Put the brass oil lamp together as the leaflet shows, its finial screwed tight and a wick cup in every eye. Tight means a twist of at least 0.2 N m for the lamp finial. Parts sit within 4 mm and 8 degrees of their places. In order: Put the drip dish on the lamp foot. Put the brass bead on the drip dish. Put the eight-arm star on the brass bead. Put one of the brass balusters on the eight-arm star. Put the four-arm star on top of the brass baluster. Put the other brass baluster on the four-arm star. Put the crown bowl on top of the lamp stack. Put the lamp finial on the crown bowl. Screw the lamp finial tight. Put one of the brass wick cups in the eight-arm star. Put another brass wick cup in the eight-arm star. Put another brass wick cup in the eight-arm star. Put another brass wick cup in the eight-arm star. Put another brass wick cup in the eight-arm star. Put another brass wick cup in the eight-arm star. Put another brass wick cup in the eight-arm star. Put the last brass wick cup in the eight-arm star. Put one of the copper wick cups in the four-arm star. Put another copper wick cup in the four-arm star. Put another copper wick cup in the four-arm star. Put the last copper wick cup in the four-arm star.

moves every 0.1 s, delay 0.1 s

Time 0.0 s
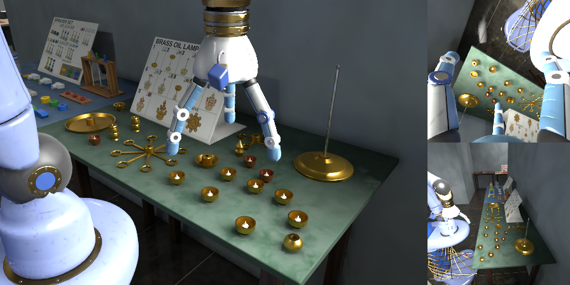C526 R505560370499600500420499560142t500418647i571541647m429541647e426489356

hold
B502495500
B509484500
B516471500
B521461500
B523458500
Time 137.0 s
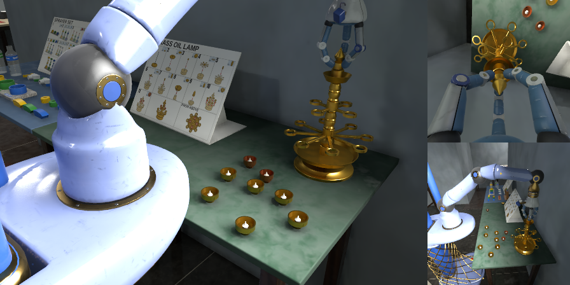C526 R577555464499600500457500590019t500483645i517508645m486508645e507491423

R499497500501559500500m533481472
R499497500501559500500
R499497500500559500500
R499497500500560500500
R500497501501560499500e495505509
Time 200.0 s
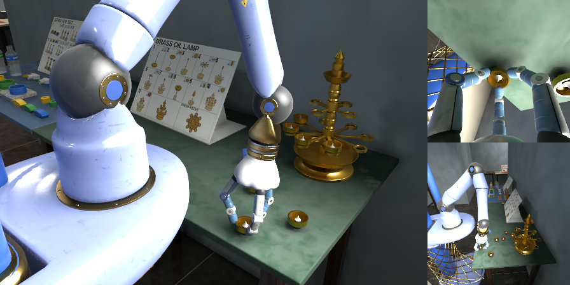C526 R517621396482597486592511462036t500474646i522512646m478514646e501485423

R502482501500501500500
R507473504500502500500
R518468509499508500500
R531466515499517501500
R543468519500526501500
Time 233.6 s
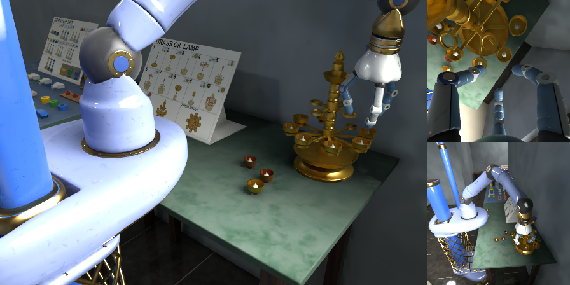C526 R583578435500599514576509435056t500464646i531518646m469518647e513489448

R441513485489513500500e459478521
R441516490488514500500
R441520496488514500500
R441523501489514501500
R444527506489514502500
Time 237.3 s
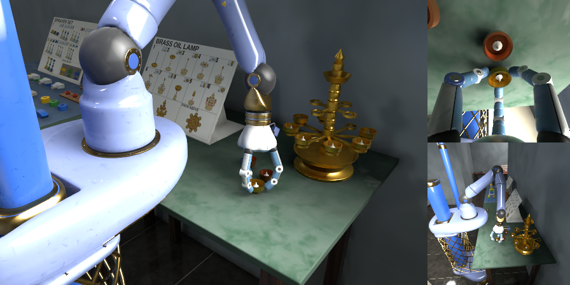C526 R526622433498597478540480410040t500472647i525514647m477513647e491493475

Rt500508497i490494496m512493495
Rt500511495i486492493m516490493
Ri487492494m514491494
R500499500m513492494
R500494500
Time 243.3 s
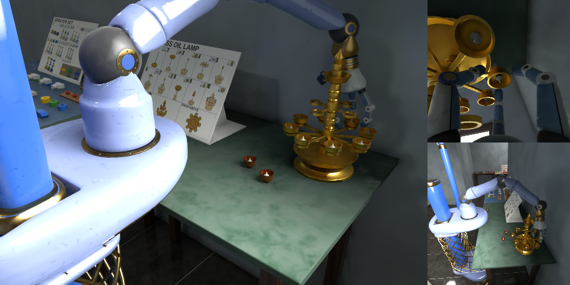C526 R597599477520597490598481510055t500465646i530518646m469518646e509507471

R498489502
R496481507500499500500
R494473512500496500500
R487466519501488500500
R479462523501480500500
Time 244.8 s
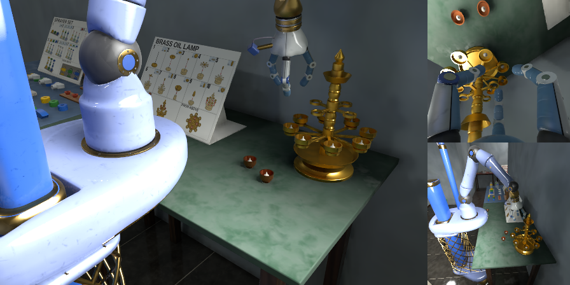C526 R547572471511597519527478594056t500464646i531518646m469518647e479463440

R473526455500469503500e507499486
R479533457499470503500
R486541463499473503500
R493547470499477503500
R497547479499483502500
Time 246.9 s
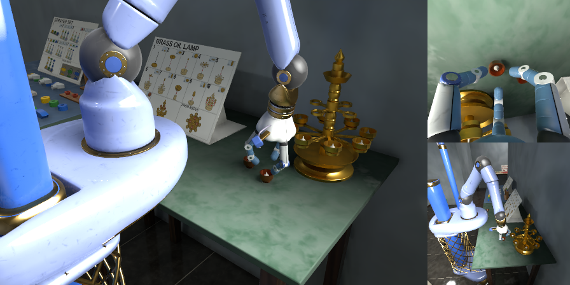C526 R535614446491597521461477589043t500470645i525515645m475514645e508478433

R499515501e510510501
R499511501
R500506500
R500503500
hold
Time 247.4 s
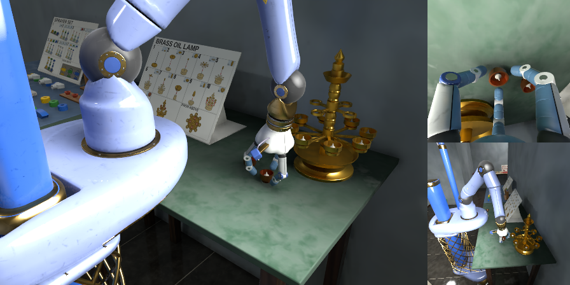C526 R534621446490597521461477589050t500467646i528517647m472516647e513483433

hold
R500499500
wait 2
Rt500504500i495497500m505497500
hold
Rt500504500
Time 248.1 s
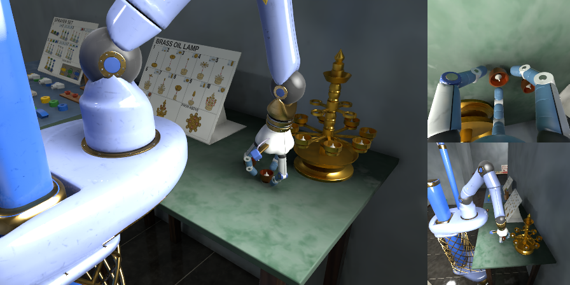C526 R534621446491597521461477589049t500468646i528516647m473516647e514483433

Rt500504500i495497500m505497500
Rt500504500i495497500m505497500
Rt500504500i495497500
Rt500504501i495497500m505497500
Rt500503499i495497498m505497498
Rt500508496i488493493m512493493
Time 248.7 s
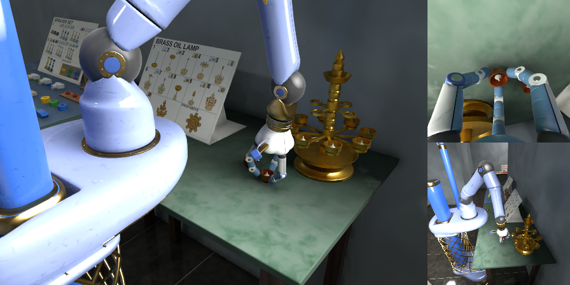C526 R534621446491597521461477589034t500474647i521512648m479512647e514483433

Rt500514493i481489489m519489489
R500497500t500515493i481489489
R500492500t500514494i482490491
R499483500
R500471500500499500500
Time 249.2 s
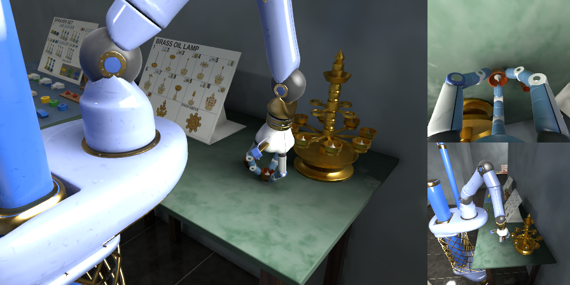C526 R535620446491597521461477589030t500475646i520511646m481510646e512482433

R501459499500497500500
R502449498500496500500
R506444496500495500500
R511442492499495500500
R520445489499496501500
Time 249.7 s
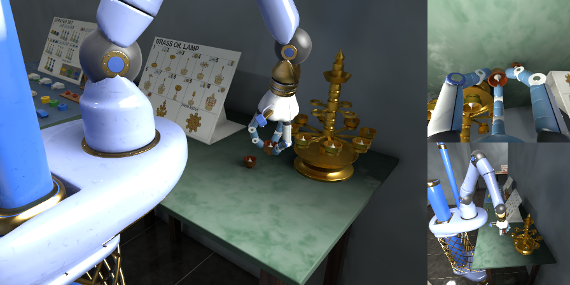C526 R536597445491597521457477587030t500475646i520511646m481510646e496469432

R529450487500496501500
R539458486500496501500e504502499
R546465488499496501500
R552471492499496500500
R556476497500497500500
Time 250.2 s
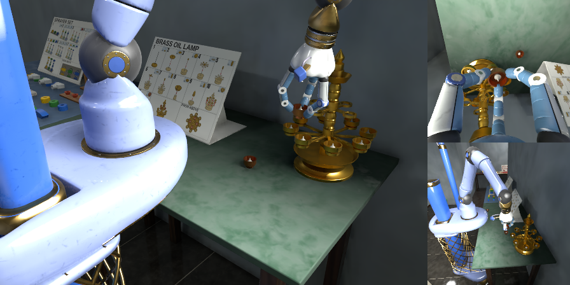C526 R552572439489597519450478584030t500475646i520511646m481510646e492466430

R556483505500497500500
R555490514500497500500
R547499521
R534508526
R519514525
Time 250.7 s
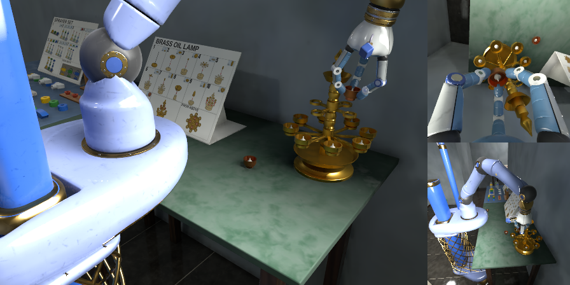C526 R581565443487597518446478581030t500475646i520511646m481510646e511480433

R507519520
R499518514501500499500
R497513508
R498507504
hold
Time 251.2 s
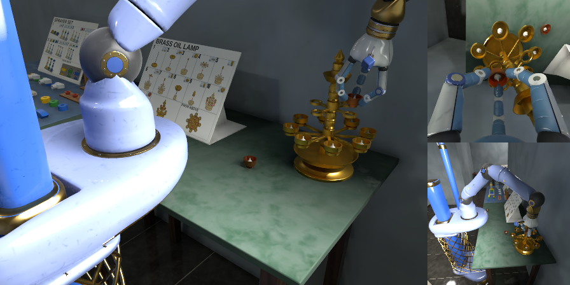C526 R585573452487597518446478581030t500475646i520511646m481510646e515486437

R500501500
hold
hold
R500501501
R500503501
R500507501
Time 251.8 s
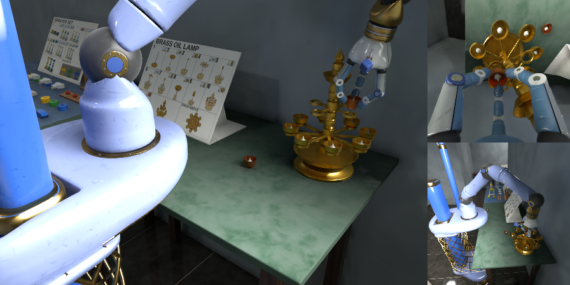C526 R584574453487597519446477581030t500475646i520511646m481510646e515486437

R499510500
R499511500
R500509500
R501507500
R500504500t500515494m517492492
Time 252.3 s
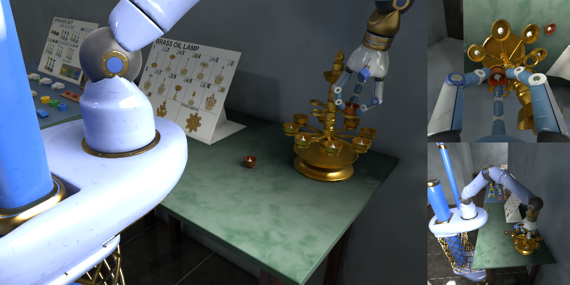C526 R584579453487597519446477581030t500475646i520511646m481510646e516488437

R500502500
R500502500
hold
hold
Rt500507497i490494496m509495496
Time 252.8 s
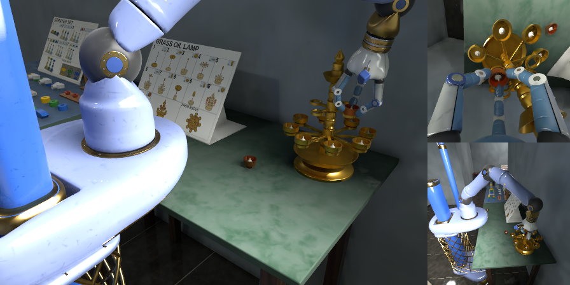C526 R584579453488597519446478581030t500476646i520512646m482511646e517488437

Rt500499500i499500500m501500500
Ri501500500m499500500
Rt500498500i501500500m499500500
Rt500498500i501500499m499501499
Rt500497500i502501499m498501499
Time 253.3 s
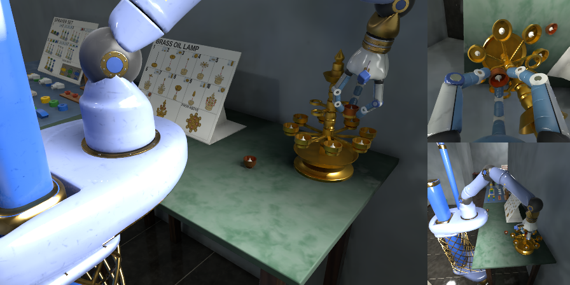C526 R584580453488597519446478581035t500474646i522513647m480512646e517488438

Rt500492501i507504500m492504500
Ri507504500
Rt500496501
Ri502501500
R500497499
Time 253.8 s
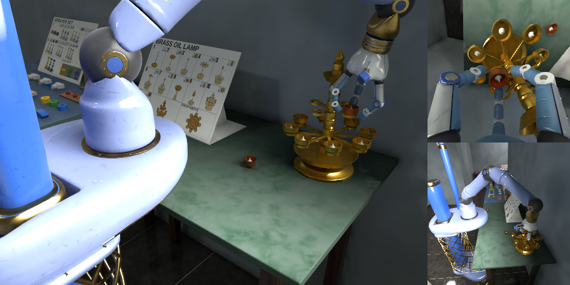C526 R584580453487597519446477581050t500467647i529517646m472516646e517488437

R501492498
R502482496e496496501
R503471494500501500500
R501461492500504499500
R497454488500508499500
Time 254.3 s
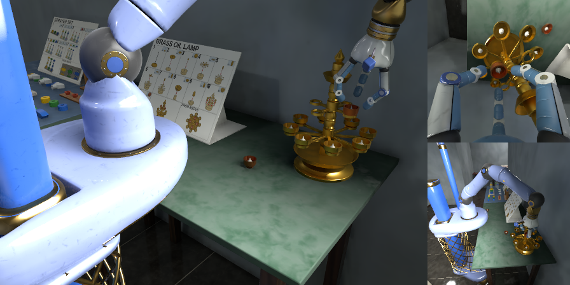C526 R585570451488597519447478582050t500467647i529517646m472516646e515486437

R489456488500511499500
R480464490500513499500
R467475495500517499500
R454485501500521499500
R445494507499524498500
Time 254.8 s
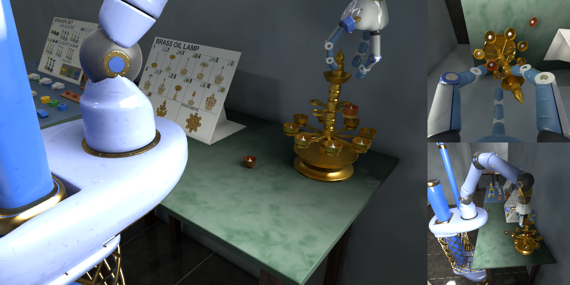C526 R575552447496598521469479593050t500467647i529517646m472516646e501472433

R442500512499526498500
R441504516499527499500
R442506518498526499500
R443507520498525499500
R443508521498525499500
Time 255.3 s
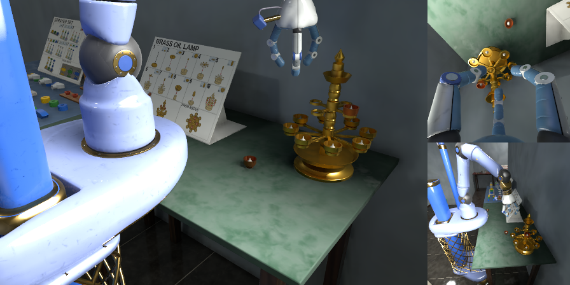C526 R544553454510598517515482597050t500467647i529517646m472516646e469458424

R444509521498525500500
R444509522499525500500
R444509523499525500500
R444510523498524501500
R445511524498524501500
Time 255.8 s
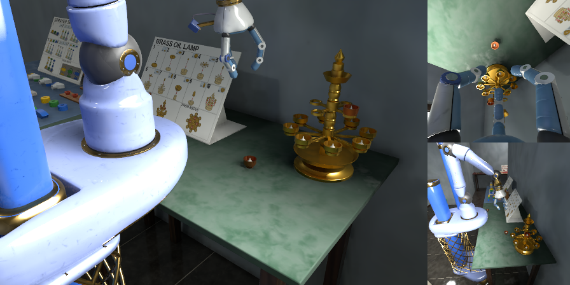C526 R514558465518598507556484581050t500467647i529517646m472516646e453456411

R445512524498524501500
R444513523498524501500
R445513523499524502500
R445514524499523502500
R445515523498523503500
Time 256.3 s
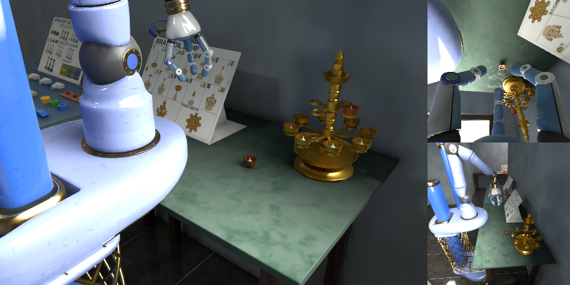C526 R485565476520598495585486550050t500467647i529517646m472516646e452456415

R444517523498523503500
R445517523499523503500
R445518522499523503500
R446520521498523503500
R446522520498522503500
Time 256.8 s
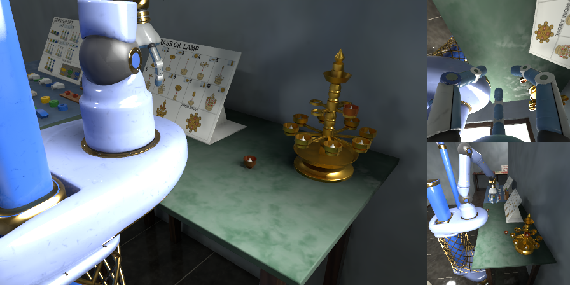C526 R456573487514598484599488512050t500467647i529517646m472516646e456458434

R446523519499522503500
R447525518499520503500
R448528517499518503500
R450531516500515503500
R452534513500512503500
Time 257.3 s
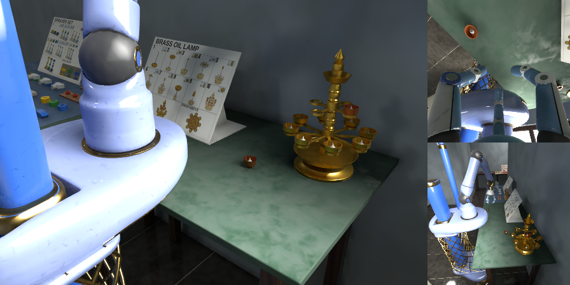C526 R428587496505597478597490477050t500467647i529517646m472516646e453467458

R457537510500509502500
R465538508500507502500
R475535505
R485530502501503501500
R492523500501502501500
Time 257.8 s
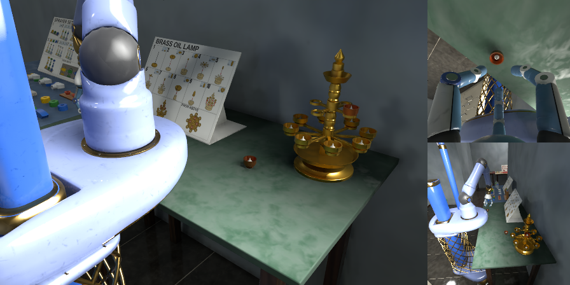C526 R409605500501597477593491465050t500467647i529517646m472516646e443480474

R497516500
R499509500
hold
hold
hold
R501503500
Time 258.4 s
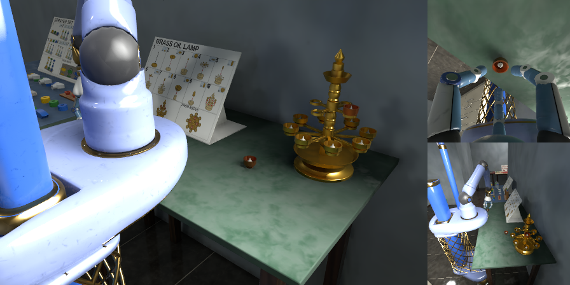C526 R407611500500597477593492464050t500467647i529517646m472516646e440485478

R501508501
R501514501
R501519500
R501519499
R501515499
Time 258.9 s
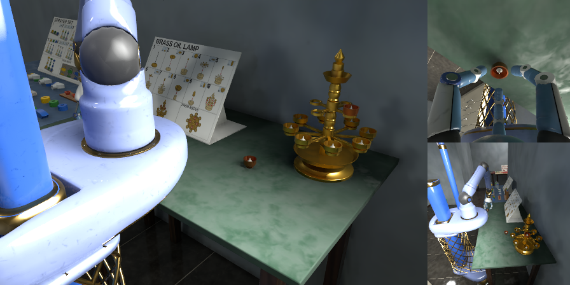C526 R408617500499597477593492464050t500467647i529517646m472516646e439488481

R500510499
R500506499
R500503500
hold
hold
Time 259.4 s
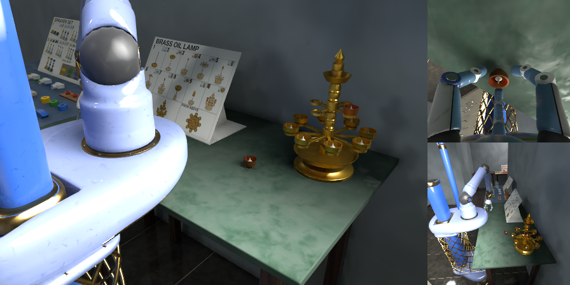C526 R408622500499597477593492464050t500467647i529517646m472516646e437492483

hold
Rt500505500i496498500m504498500
hold
Rt500506500i496498500m504498500
Rt500505500i496498500m504498500
Rt500505500i496498500m504498500
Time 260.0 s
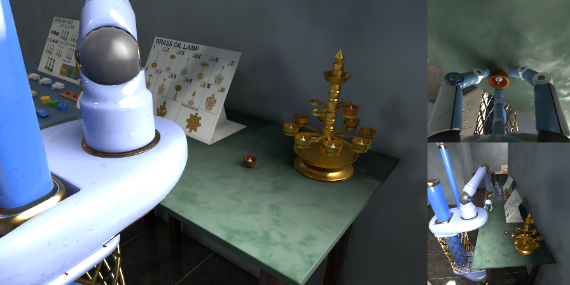C526 R408622500499597477593492464041t500473647i525515646m475514646e437492483

Rt500505500i496498500m504498500
Rt500505500i496497500m504498500
Rt500501500i499499500m499500500
Rt500506497i493496497m507496497
Rt500512494i486492493m514491493
Rt500511495
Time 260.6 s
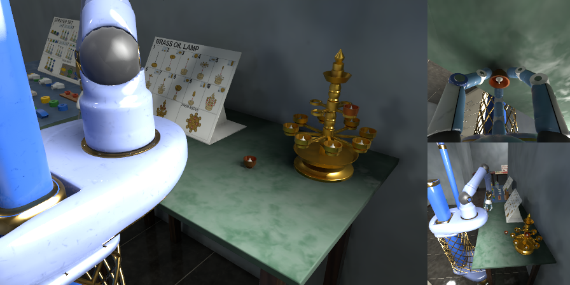C526 R408622500499597477593492464033t500477647i522513647m478513647e437492483

Rm513493494
R500497499
R500492499i487492494
R503483499t500510496
R508473499
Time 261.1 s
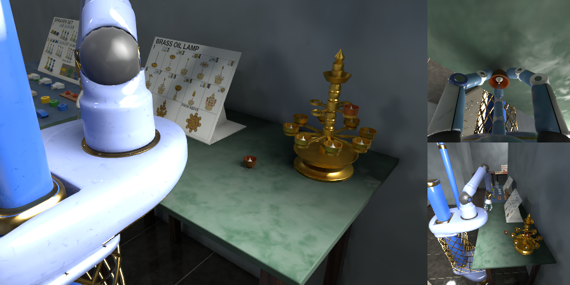C526 R408621500499597478593492464031t500479646i521512646m480512646e438490482

R520466499i486492493m513493494
R535464498t500511495i485491493m514492494
R545466497t500513495i483490492m516491493
R551469498499499500500t500514494i482489491m518491492e532477477
R554472499e531481478
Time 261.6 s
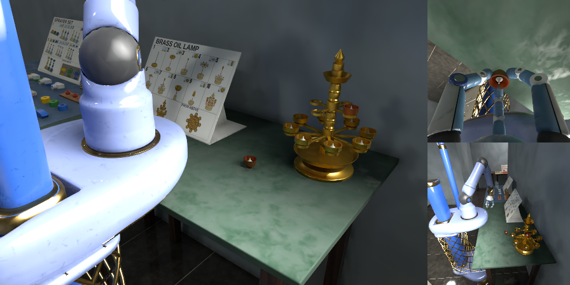C526 R421604499499598478593493464030t500479646i521512646m480512646e448477472

R556475499499499499500e527484477
R556477499499498499500
R557477499
R557478499499498499500
R557479499
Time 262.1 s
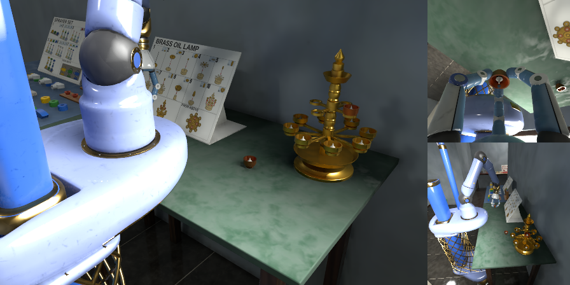C526 R451590498499598478594493466030t500479646i521512646m480512646e462468459

R557480500
R558480500500499499500
R558481499500498499500
R558481498499498499500
R557482498i481490491m517491492
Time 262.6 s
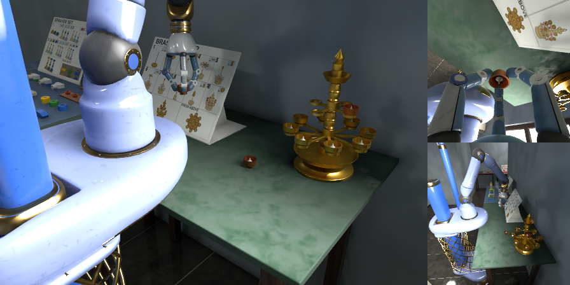C526 R481580498500598478595493468030t500479646i521512646m480512646e470465451

R557483498500499499500
R558483497500498499500
R558484495
R558485495499499499500
R558485495e524509500
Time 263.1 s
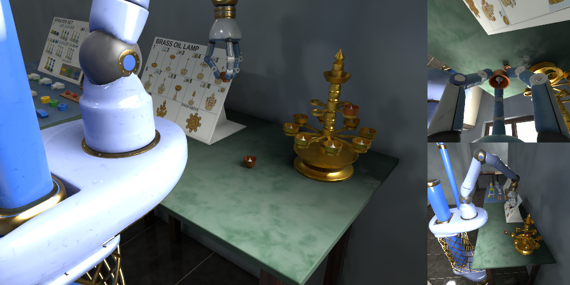C526 R512570497501597478595493471030t500479646i521512646m480512646e479467449

R557485494500498499500
R558486492
R557487491
R557489490500499499500
R558490488500498499500
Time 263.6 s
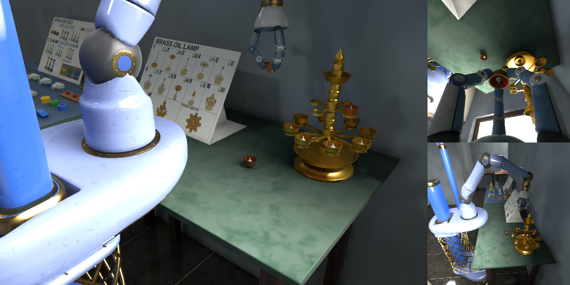C526 R543563494501597478596493473030t500479646i521512646m480512646e492473450

R558492487
R557494485500499499500
R556497482499499499500
R553502479
R547508477500499499500
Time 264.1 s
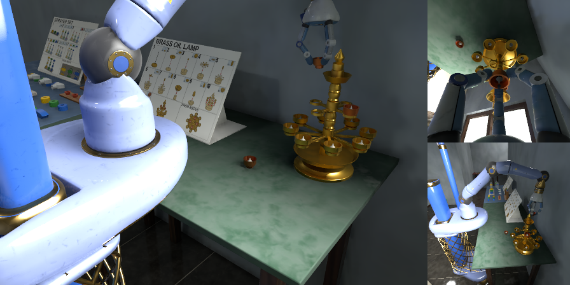C526 R574559486501597477597493475030t500479646i521512646m480512646e509487452

R536515477i480491490
R521522478
R508525483
R497524488
R492520492
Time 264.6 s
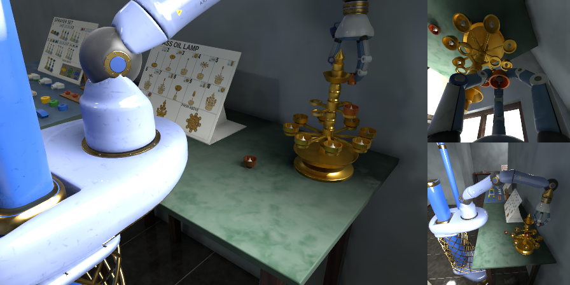C526 R590568475502597478597493476030t500479646i520513646m480512646e518497450

R493513495
R496507497
hold
hold
hold
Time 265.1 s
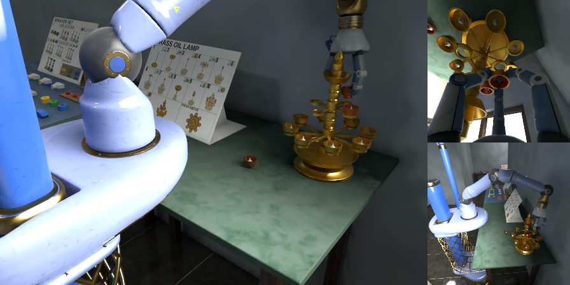C526 R588575472502597478597492476030t500479646i520513646m480512646e517494448

Ri481489490m518492492
R500500500
R499502501
R499505501
R499509500
R499511500
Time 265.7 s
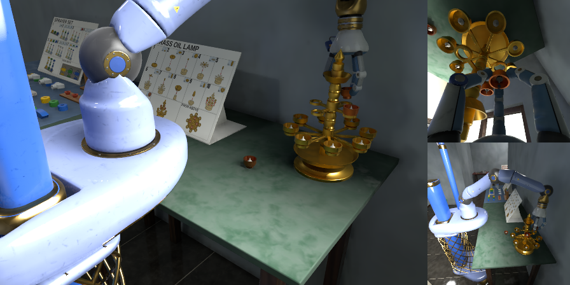C526 R587576472502597478597492476030t500479646i521512646m480512646e517494448

R500511500
R500508500e504503497
R500505500
R500503500
hold
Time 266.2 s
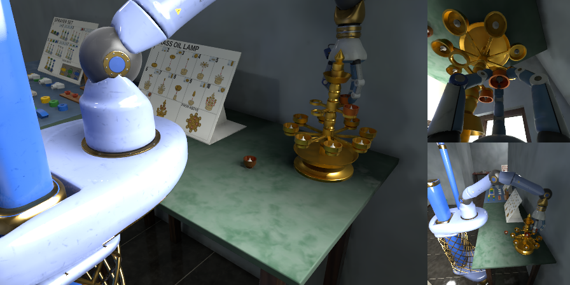C526 R587580472502597477597492476030t500479646i521512646m480512646e518496448

hold
Rt500510496i485492493m514493494
Rt500503499i495497498m505498498
Rt500499500i501500500m499500500
Rt500499500i501500500m499500500
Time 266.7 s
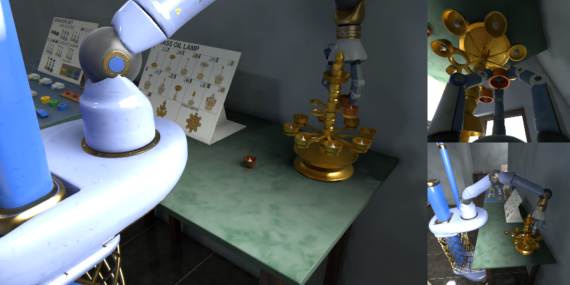C526 R587580472502597478597492476031t500479646i521513646m480513646e518496448

Rt500498500i501501500m499501500
Rt500498500i502501500m499501500
Rt500493500i505503500m496502500
Rt500491500i507503500m493503500
Ri504502500m495502500
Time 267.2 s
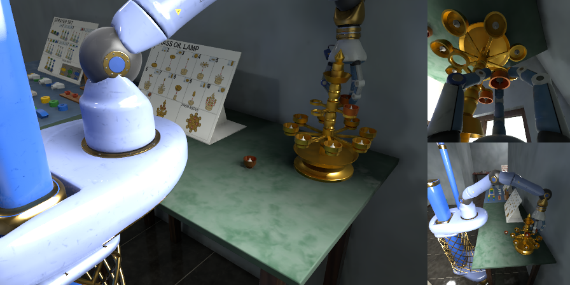C526 R587581472502597478597492476038t500475646i524515646m477514646e518496448

hold
R500499500
R500495501
R500489503
R503482507
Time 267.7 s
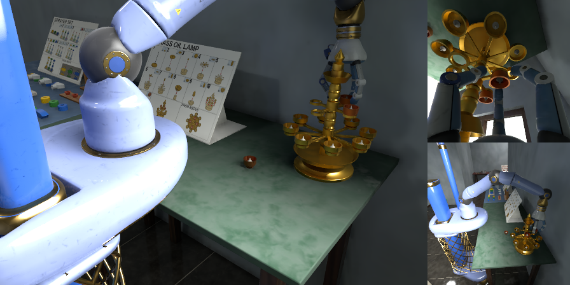C526 R587580473502597478597492476049t500468646i528516646m472517647e518496448

R505476511
R504472517
R500470521
R485469521
R470468519
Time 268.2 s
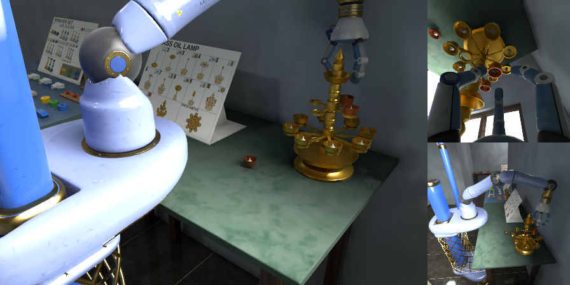C526 R589567480502597478597492476050t500468646i528516646m472517647e518498452

R457469513
R450475507
R446482502
R445488498
R449495494
